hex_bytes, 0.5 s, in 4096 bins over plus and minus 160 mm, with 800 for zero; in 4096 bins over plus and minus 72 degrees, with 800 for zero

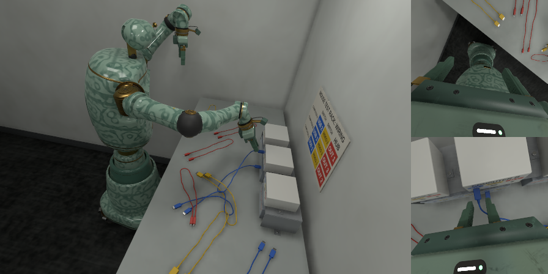R 289 664 821, 50 86 -10, -17 -2 -99, 28. L -99 400 1209, 0 100 0, 18 0 -98, 110. Base. Camera 793, 4 60 80, 100 -7 0

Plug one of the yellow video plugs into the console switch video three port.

55F9706B7A4280643FAF2800800800800800800000800800800
